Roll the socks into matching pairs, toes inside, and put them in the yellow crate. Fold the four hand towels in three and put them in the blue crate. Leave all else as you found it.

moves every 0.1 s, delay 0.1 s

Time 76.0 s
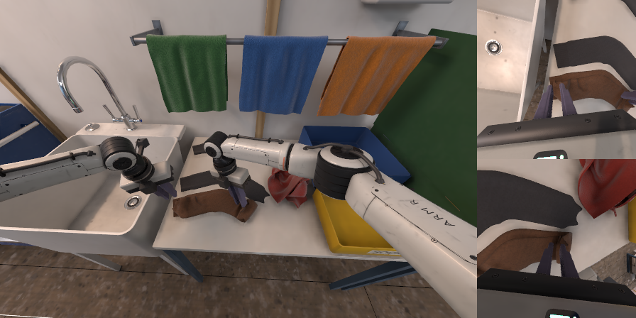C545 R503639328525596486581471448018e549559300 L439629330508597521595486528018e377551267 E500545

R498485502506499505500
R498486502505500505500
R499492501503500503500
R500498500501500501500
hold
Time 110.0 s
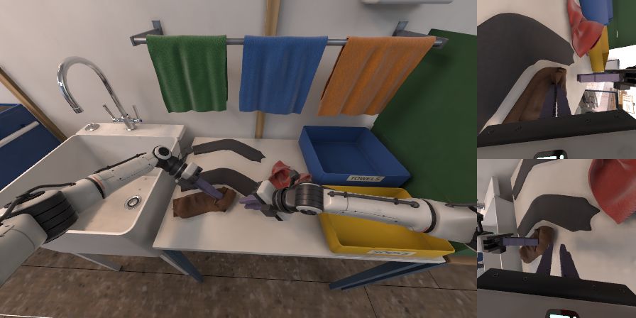C545 R505637327445574537567566467018e612570276 L483641335576561477556421475005e406575284 E500545

R489511506
R489511507
R490510506e488504507
R494506503
hold
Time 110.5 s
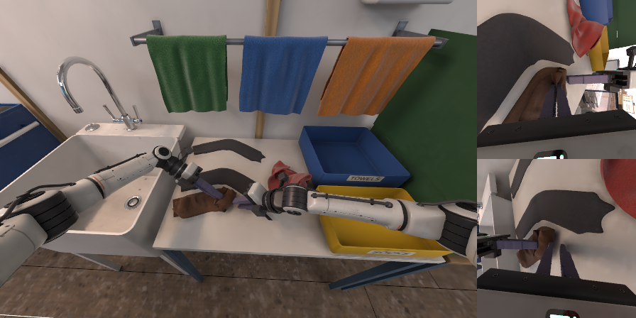C545 R499643330444574538566567467018e605575279 L483641335576561477556421475005e406575284 E500545

hold
hold
L499501501502499504522
L498503501504498509500
L497503501505498511500
L497504501504498510500
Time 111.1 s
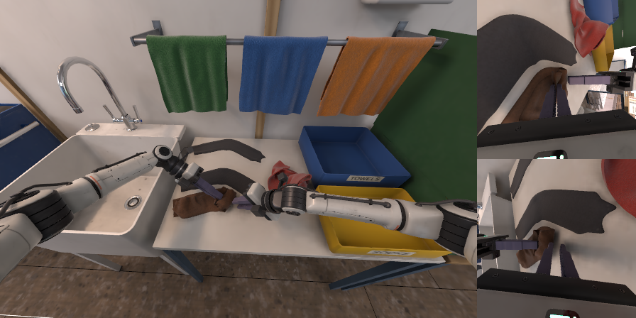C545 R498643330444574538566567467018e605575280 L482641335572567480561426473005e404574283 E500545

L493502503503498507500
L487503503502498506500
L486503503502498505500
L486502503502499505500
L486502503501499505500
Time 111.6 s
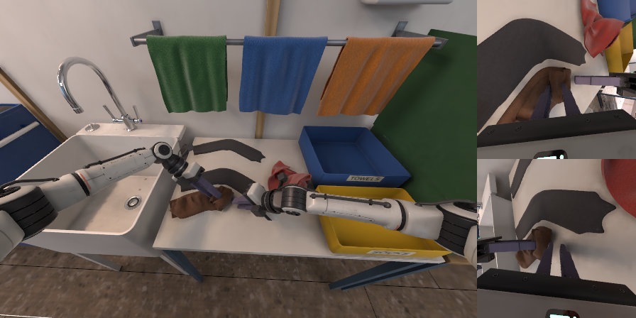C545 R498643330444574538566567467018e605575280 L478642337563577487572436472026e399570283 E500545

L487501503501499504500
L492501502
hold
hold
hold
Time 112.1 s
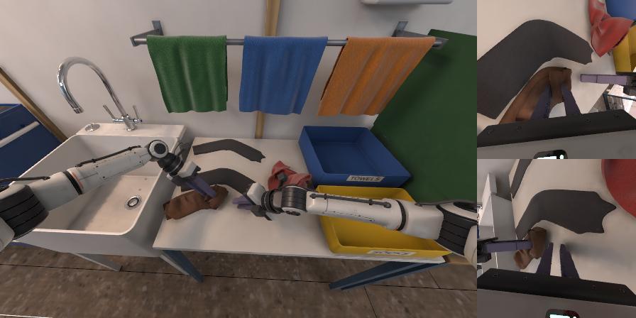C545 R498643330444574538566567467018e605575280 L473642338559580489575441472026e397568282 E500545

hold
R495500502500499501500 L499500501503500507514
R490500504501498502500 L497499501505500513500
R488500504501498502500 L496499501506500515500
R489500503501498502500 L497499501506500515500
R489499503501498502500 L498499501505500515500e506484510
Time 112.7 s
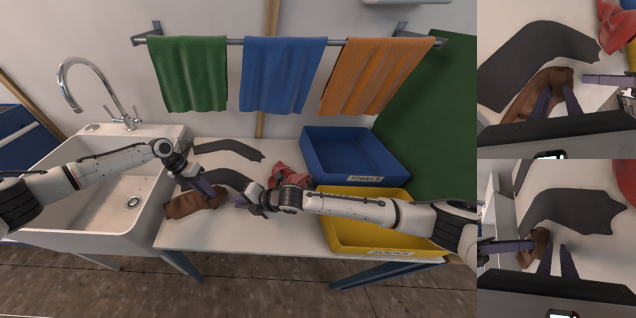C545 R495643331442572537566569469018e603575281 L472642338545589494584455469041e397564284 E500545

R490500503501498501500 L498498501505500513500
R493499502 L499496501503500508500
L500495500
R500500501 L500494500
R501500501500500501500 L500493500
